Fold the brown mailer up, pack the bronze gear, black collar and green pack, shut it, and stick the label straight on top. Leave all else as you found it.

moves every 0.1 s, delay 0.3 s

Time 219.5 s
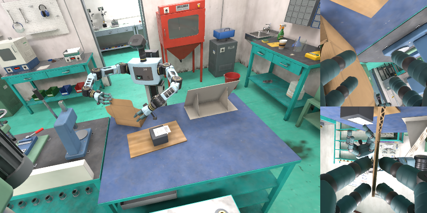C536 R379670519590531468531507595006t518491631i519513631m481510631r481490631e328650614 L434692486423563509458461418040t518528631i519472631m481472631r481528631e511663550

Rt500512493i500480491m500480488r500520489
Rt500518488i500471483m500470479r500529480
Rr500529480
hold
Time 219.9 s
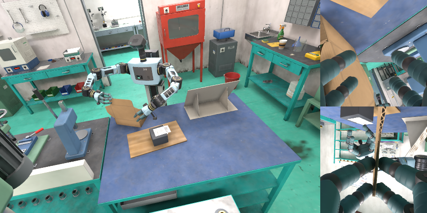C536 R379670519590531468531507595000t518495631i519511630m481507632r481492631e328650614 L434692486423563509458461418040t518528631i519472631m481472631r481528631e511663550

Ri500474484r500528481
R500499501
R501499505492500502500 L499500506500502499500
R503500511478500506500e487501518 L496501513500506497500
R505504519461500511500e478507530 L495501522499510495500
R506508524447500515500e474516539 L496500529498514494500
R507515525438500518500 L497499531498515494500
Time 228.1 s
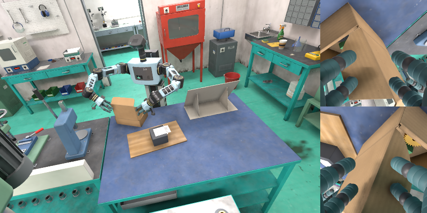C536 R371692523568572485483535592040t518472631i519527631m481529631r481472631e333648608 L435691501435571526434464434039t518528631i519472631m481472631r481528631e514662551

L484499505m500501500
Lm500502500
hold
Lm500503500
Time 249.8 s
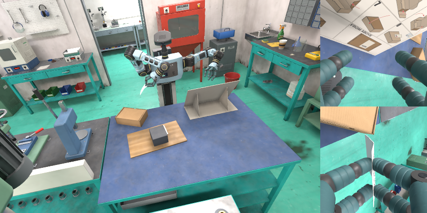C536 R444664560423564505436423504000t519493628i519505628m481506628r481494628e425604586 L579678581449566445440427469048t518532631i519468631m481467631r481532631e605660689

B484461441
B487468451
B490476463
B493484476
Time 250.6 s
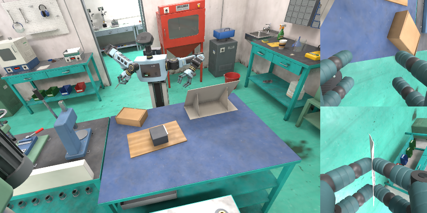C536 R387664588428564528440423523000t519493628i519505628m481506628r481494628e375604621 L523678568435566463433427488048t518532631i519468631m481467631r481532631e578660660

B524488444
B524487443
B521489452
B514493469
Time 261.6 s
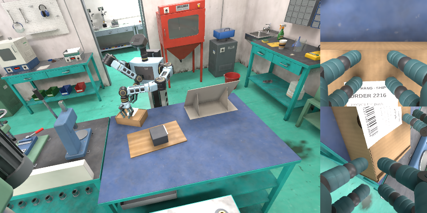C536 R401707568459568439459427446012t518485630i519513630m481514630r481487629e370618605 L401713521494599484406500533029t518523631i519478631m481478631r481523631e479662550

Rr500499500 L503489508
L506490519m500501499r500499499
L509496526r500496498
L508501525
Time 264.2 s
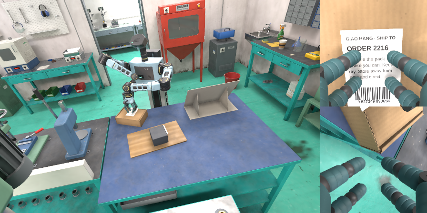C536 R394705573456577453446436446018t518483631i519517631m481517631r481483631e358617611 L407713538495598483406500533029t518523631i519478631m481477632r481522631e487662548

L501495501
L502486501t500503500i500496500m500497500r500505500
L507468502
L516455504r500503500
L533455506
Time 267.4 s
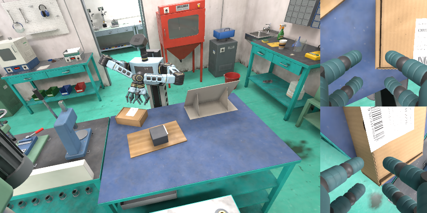C536 R406707562471580447463440429021t518481631i519518631m481518631r481482631e360620607 L436693531495599485406501533025t518520631i519479631m481479631r481521631e513654549

R500509493 L485543487m500496502r500504502
R499503494 L494532495
R499500496 L499520500r500503501
R499500498 L500514501
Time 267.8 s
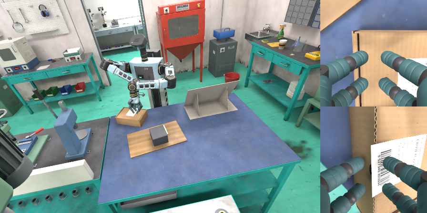C536 R413716554482582445476443422021t518482631i519519631m481518631r481482631e362627602 L422704518496599485406501533013t518516630i519486629m481486629r481514629e498659547

L500508501500499501500
hold
hold
L500504501500500500500
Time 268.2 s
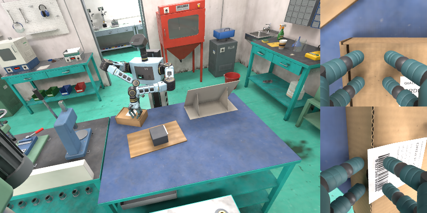C536 R412716552483582445476443421021t518482631i519519631m481518631r481482631e362628602 L421713517495599484406501533022t518520631i519481631m481481631r481519631e497662547

hold
hold
R500499499e502498501 Lr500501501
R500498497
R500496497500500499500 Lr500502501
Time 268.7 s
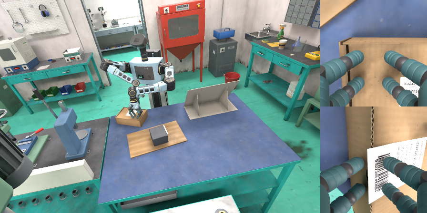C536 R412717552483582445476443422021t518482631i519519631m481518631r481482631e362628602 L421713517495599484405500533022t518520631i519481631m481481631r481519631e497663547

R499494498 Lm500499500
R499492500 Lm500499501
R499491500
R499491499
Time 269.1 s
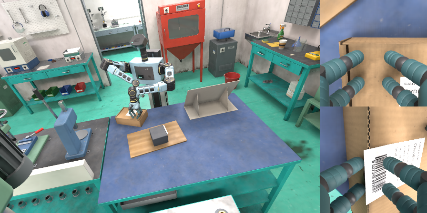C536 R412716551484582445476443422021t518482631i519519631m481518631r481481631e362627602 L421713517495599484405500533022t518520631i519481631m481481631r481519631e497663547

R499490497
R498490495 Lr500503501
R498489493r500502500
R497490492
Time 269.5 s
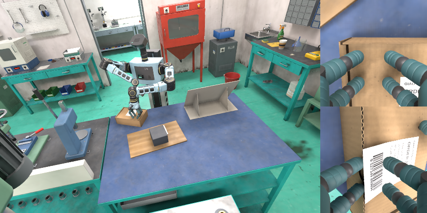C536 R412713551484582445476443421021t518481631i519519631m481518631r481481631e361626603 L421713517495599484405500533022t518520631i519481631m481481631r481519631e497663547

R497492492 Lm500498501
R498495495r500501500
Rr500499500
Rr500499500
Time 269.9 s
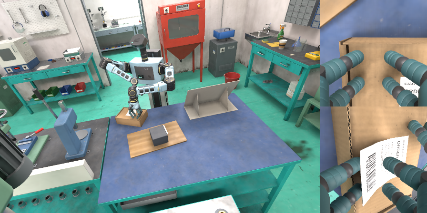C536 R411710548484582445476443421021t518482631i519519631m481518631r481482631e360625604 L421713517495599484405500533022t518520631i519481631m481481631r481519631e497663547

Lr500503501
Lr500504502
hold
R500501501t500503499i500496499m500496499r500504499
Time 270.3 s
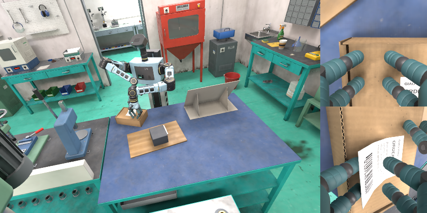C536 R411709547484582445476443422021t518482631i519519631m481518631r481481631e360625605 L421713517495599484405500533022t518520631i519481631m481481631r481519631e497663547

R500502502500500501500t500507497i500489496m500489496r500511496
R500503503t500502499i500498499m500497499r500503499
R501502503t500506498i500491497m500491497r500510497 Lm500498501
R501502503t500501502i500500502m500500502r500500502
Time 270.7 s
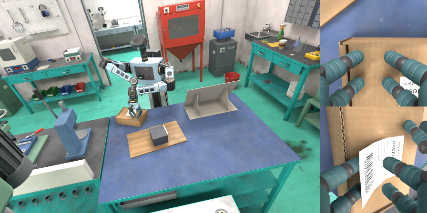C536 R411709547484582445476443422018t518483631i519517631m481517631r481483631e360625605 L421713517494599484405500533022t518520631i519481631m481481631r481519631e497663547

R501502504m500499502r500501502
R500502504t500501502i500500502m500500502r500500502 Lr500505501
R500502504t500504500i500498501m500497501r500503501
Rt500505500i500496500m500496500r500504500 Lr500505502
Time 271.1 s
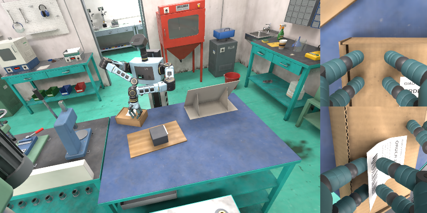C536 R411710548483582445476443422007t518488630i519511629m481510629r481490630e360625604 L421713517494599484405500533022t518520631i519481631m481481631r481519631e497663547

R501501502t500505500i500496500m500495500r500505500 Lm500497502r500505502
Rt500505500i500496500m500495500r500505500
Rt500504500i500496500m500500501 Lr500506502
Rt500504498i500494497m500493497r500507497 Lm500497501
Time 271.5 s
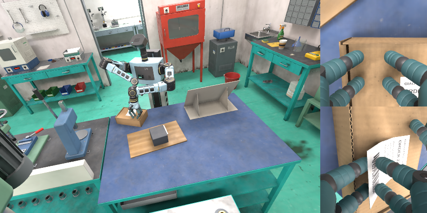C536 R411711549483582445476443422002t518491631i519509631m481508631r481492631e361625604 L421713517495599484405500533022t518520631i519481631m481481631r481519631e497663547

Rt500510494i500484492m500483491r500516491
Rt500515490i500476485m500475484r500524485
R500500501t500515491m500475485
R500499501 Lm500496501
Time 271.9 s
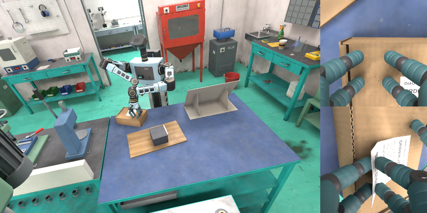C536 R411711549483582445476443422000t518494631i519508631m481508632r481494632e361625604 L421713517495599484405500533022t518520631i519481631m481481631r481519631e497663547

R500496501
R499491499i500478487 Lr500507501
R499487497t500513493
R498485496
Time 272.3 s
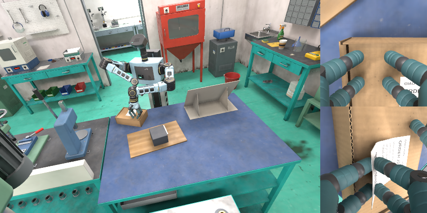C536 R411711549483582445476443422000t518495630i519506630m481506631r481495630e361625604 L421713517495599484405500533022t518520631i519481631m481481631r481519631e497663547

R498484494
R497483492
R497482493
R497483493
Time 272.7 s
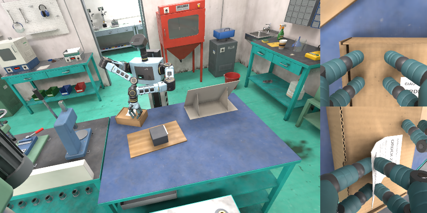C536 R411707547483582445476443422000t518495630i519506630m481506631r481495630e360624605 L421713517495599484405500533022t518520631i519481631m481481631r481520631e497663547

R498486494 Lm500495501
R499488496
R499491498 Lr500506502
hold
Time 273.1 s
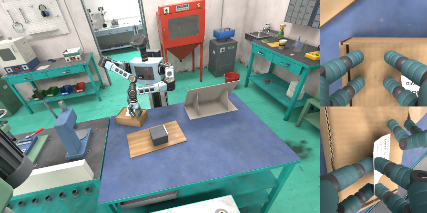C536 R410702545483582445476443421000t518496629i519506630m481506631r481495630e359623607 L421713517495599484405500533022t518520631i519481631m481481631r481520631e497663547

Lm500495502
hold
hold
hold
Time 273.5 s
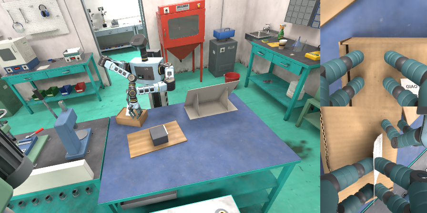C536 R409699544483582445476443421000t518496629i519506630m481506631r481495630e358622608 L421713517494599484405500533022t518520631i519481631m481480631r481520631e497663547

R500500500
hold
hold
R500495501498500501500
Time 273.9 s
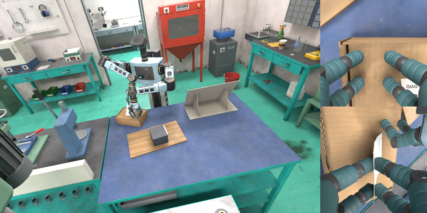C536 R409699544483582445476443422000t518496629i519506630m481506631r481495630e358622608 L421713517495599484405500533022t518520631i519481631m481481631r481520631e497663547

R500490502495501501500 L500503500
R500491502489501503500e508489504 L500499500
R500497501484502505500 L500493500t500503500i500496500m500491501r500510502
R500502500480502506500 L499481501m500491501
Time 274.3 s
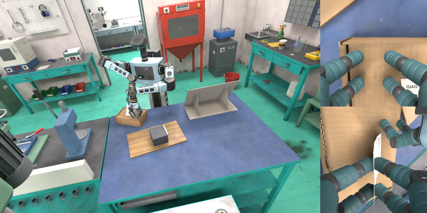C536 R409698544483581444477442422000t518496629i519506630m481506631r481495630e358622608 L421713517495599484405500533022t518520631i519481631m481481631r481520631e497663547

R500504500478502506500 L499468501m500497500r500504500
R500504501478502506500 L494460503m500502499r500497498
R500504501479501506500 L489459504m500504499r500495498
R500503501485501504500 L480462506
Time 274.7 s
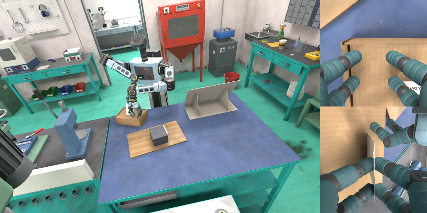C536 R409697543477569432479428434000t518496629i519506630m481506631r481495630e362618608 L420710517495599484405500533028t518522631i519478631m481473632r481528633e497662547

L472468507
R500501501497500501500 L465478510
R499500501 L462486512m500501500r500499500
L466494511
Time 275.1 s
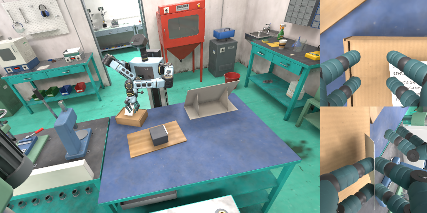C536 R409698543472551419483414451000t518496629i519506630m481506631r481495630e369619605 L416697518494599484405500533029t518523631i519477631m481476631r481524631e493656547

Rt500512494i500477486m500476484 L473498509
L484500505
hold
hold
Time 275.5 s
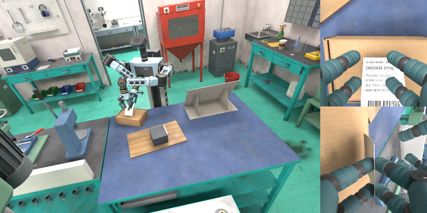C536 R409698543471550418484413453000t518496629i519506630m481506631r481495630e370619604 L405692521495599484405500532029t518523631i519477631m481477631r481523631e481652549

hold
hold
hold
hold
R501499502
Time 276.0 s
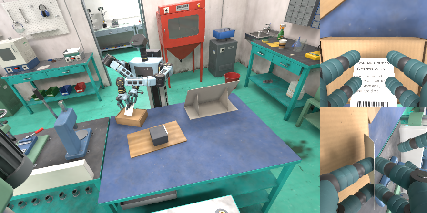C536 R409698543472550418484413453000t518496629i519506630m481506630r481495630e370619604 L402692522495599484405500533029t518523631i519477631m481477631r481523631e477652550

hold
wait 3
R499498496500501500500
R498496490
R497498486
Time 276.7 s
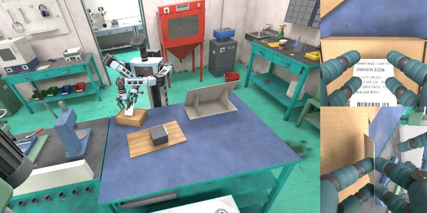C536 R409698543472550418484413453000t518496629i519506630m481506630r481495630e370619604 L402693522495599484405500533029t518523631i519477631m481477631r481523631e478652550

R496501487
R497505491
R499508497 L500499502
R501510503
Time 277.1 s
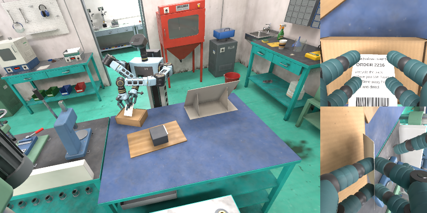C536 R408697540471550419484413453000t518496629i519506630m481506630r481495630e370619604 L402693522495599484405500533029t518523631i519477631m481477631r481523631e478652550

R503512508 L500501502
R504514511 L500507501
R504515512 L501516499
R503515510 L501525498
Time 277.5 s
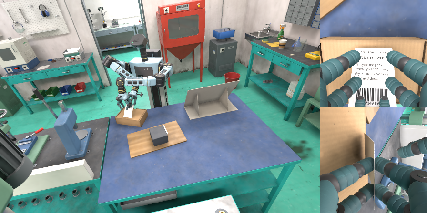C536 R408700538471550419484413453000t518496629i519506630m481506630r481495630e370621603 L402692522495599484405500532029t518523631i519477631m481477631r481523631e478652550

R502516508 L500530498
R501516506 L500531499
R501515505 L500527500
R501510504t500511495m500476485r500522486 L500518501
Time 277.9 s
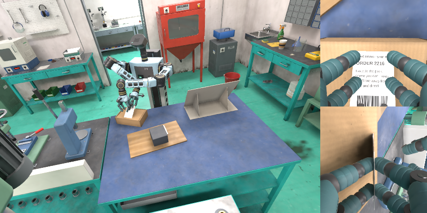C536 R409705542471550418484413453000t518496629i519506630m481506630r481495630e372623601 L402698522495599484405500533029t518523631i519477631m481477631r481523631e478654550

L500509501
hold
R500500501
hold
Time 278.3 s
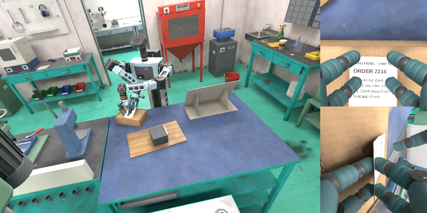C536 R409710543471550418484413453000t518495630i519506630m481506630r481495630e374626598 L401707521495599484405500532029t518523631i519477631m481477631r481523631e478659550

hold
hold
L500506500499501500500
L500512499
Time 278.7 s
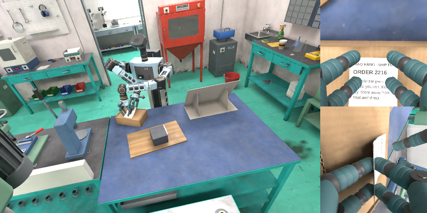C536 R409710543471550418484413453000t518495630i519506630m481506630r481495630e374627598 L401707521495599484405500533029t518523631i519477631m481477631r481523631e478659550

L500515498
L500514499
L500511500500500501500
L501509501
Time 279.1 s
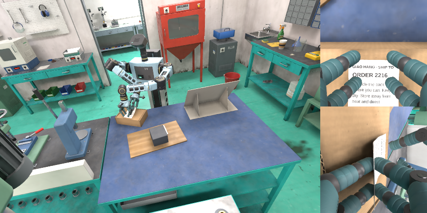C536 R409710543471550418484413453000t518495630i519506630m481506630r481495630e374627598 L401710521495598483406500533029t518523631i519477631m481477631r481523631e478660550

L501508501
L500508501
L500508501
hold
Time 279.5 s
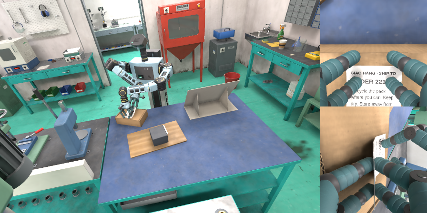C536 R409710543471550418484413453000t518495630i519506630m481506630r481495630e374627598 L401713520494598483406500533029t518523631i519477631m481478631r481523631e478661550

Lr500499501
hold
hold
Rt500506498i500488494m500487494r500512494 L501508501m500500501
Rt500499500i500499500m500499500r500499500
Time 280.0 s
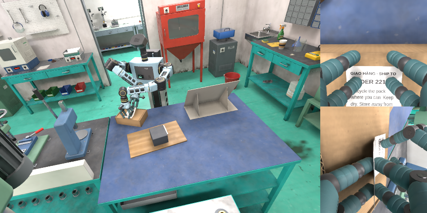C536 R409710543471550418484413453000t518495630i519506630m481506630r481495630e374627598 L401713520494598484406500533029t518523631i519477631m481477630r481523631e478662550

Rt500498500i500502500m500502500r500498500 L501509501
R500499502t500496500i500504500m500504500r500496500 Lr500499501
R501500503t500490500i500510500m500510500r500490500 Lm500500502
R501500504t500489500r500488500
R502500507t500490500r500489499
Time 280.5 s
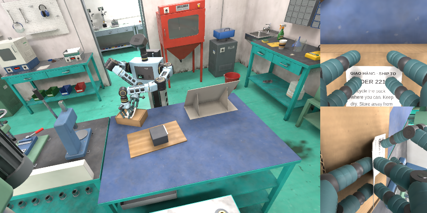C536 R409710543471550418484413453000t518493630i519507630m481507631r481493631e374627598 L401713520494598484406499533029t518523631i519477631m481477630r481523631e478662550

R503500510t500493500r500492499 L500509501r500499501
R503500511500500500500r500496499
Ri500499500m500498500r500500499 Lm500499502
Rt500505499i500494499m500493498r500508498
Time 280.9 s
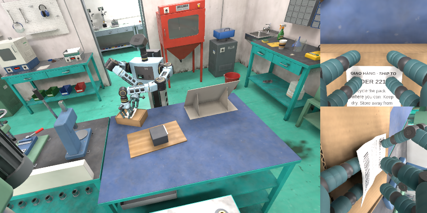C536 R409710543471550418484413453020t518481631i519516631m481516631r481480631e374627598 L401713520494599484406500533029t518523631i519477631m481478631r481523631e478662550

Rt500509497i500488496m500487495r500514495 Lr500499501
Rt500512496i500485494m500485493r500518493
Rt500506498i500492497m500492497r500510496
R502499505501502500500t501502500i500499501m500499501r500503500 Lr500499501
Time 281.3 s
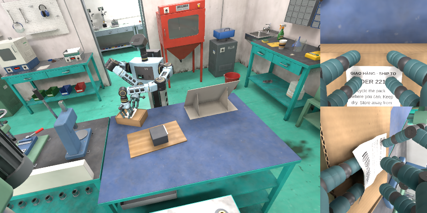C536 R410710544470549418484413454017t518481631i519514630m481513630r481482631e375627598 L401713520494599485406500533029t518523631i519477631m481478631r481523631e478662550

R502498504501506500500t501499501i500504503m500502503r500499501
R502499503500509500500i500504502m500502502r500499501
R501499502500511500500i500503502m500502502
R501500502500510500500i500502501m500502501
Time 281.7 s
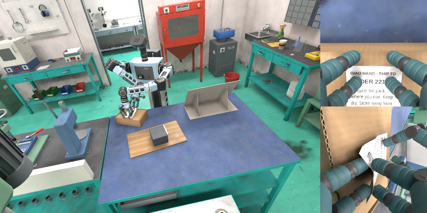C536 R410710545470549419483413454003t518487630i519506628m481505628r481489630e375627598 L401713521494599484406500534029t518523631i519477631m481477631r481522631e478662550

Ri500502501m500502501
Rt499499501m500502501
Ri500502501r500501499
hold
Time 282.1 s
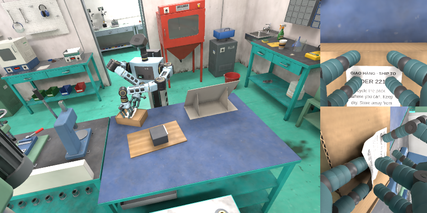C536 R410710545461549422478413456006t519487630i519509630m481507630r481486631e378629596 L401713521494599484406500534029t518523631i519477631m481478631r481522631e478662550

Rm500501500 Lr500499500
R500500501501501500500
R500500501501505500500
R501499502500510500500 L500509498
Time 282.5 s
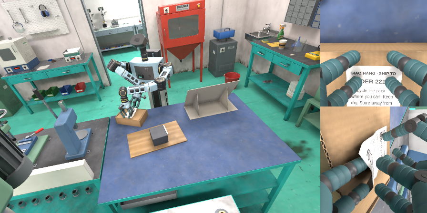C536 R410710546460549423478413456009t518486631i519511631m481509631r481487631e379629596 L401713521494599484406500534029t518523631i519477631m481478631r481522631e478662550

R502499502500514500500
R502499502500515500500t500497500i500506500m500508500r500496500 Lm500498501
R502499501500514500500t501496500
R501500501500511500500 L500509497
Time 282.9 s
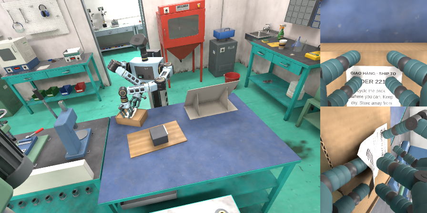C536 R410710546455550426475413457009t518486631i519511631m481509630r481487631e380630596 L401713521494599484406500533029t518523631i519477631m481478631r481523631e478662550

Ri500503500
hold
R500500500t500501500 L500509498
hold
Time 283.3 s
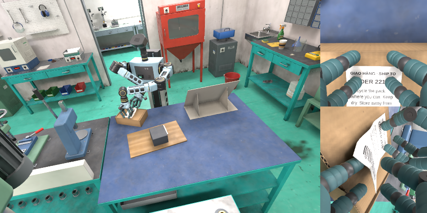C536 R411710547444550434469413461018t519482631i519516631m481517631r481483631e384633594 L401713521494599484406500533029t518523631i519477631m481478631r481522631e478662550

L500500499500500500500
hold
hold
L500501501
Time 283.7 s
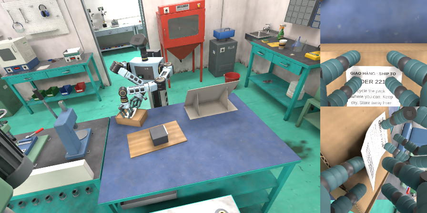C536 R411710547443550434468413462019t519483631i519517631m481517631r481483631e385633594 L401713521494599484406500533029t518523631i519477631m481478631r481522631e478662550

Lr500501500
L500502502
R500499502500501500500 L500507502499500500500
R500499502500503499500 L501511502498499500500
